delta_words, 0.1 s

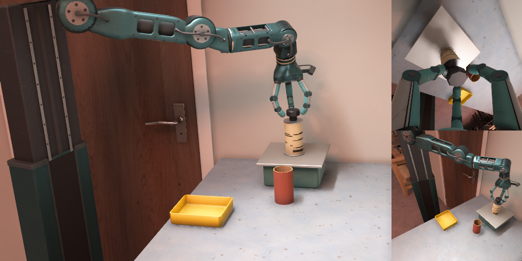R 262 467 1702, 5 96 -27, -11 -26 -96, 54, tips 0 -35 152, 30 17 153, -31 18 153. Base. Camera 1570, -2 28 96, 100 8 0

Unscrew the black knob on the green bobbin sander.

R right 1 tipaway 2 cw 31 open 1t500500500i500500499m500500500 B500500500
